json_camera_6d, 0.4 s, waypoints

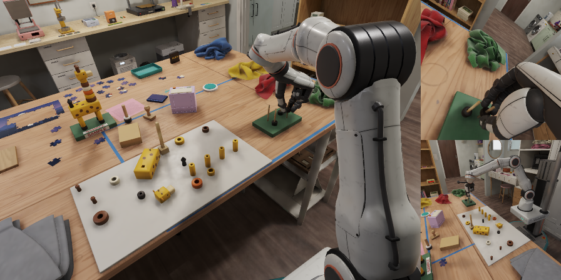R 304 -128 945, 9 76 64, 91 -32 25, 12, tips 22 47 177, 35 83 178, 9 78 178, -14 61 80, -31 59 72. Base. Camera 586, -7 -78 -63
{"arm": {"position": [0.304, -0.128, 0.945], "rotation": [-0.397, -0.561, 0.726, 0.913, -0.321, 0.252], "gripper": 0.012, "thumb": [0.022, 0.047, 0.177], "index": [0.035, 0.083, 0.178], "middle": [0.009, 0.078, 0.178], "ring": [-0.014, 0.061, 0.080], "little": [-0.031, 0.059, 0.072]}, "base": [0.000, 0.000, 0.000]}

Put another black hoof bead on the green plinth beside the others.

{"arm": {"position": [0.306, -0.105, 0.963], "rotation": [-0.397, -0.563, 0.725, 0.913, -0.321, 0.251], "gripper": 0.000, "thumb": [0.025, 0.061, 0.173], "index": [0.032, 0.072, 0.175], "middle": [0.009, 0.074, 0.176], "ring": [-0.014, 0.061, 0.080], "little": [-0.030, 0.058, 0.073]}, "base": [0.000, 0.000, 0.000]}
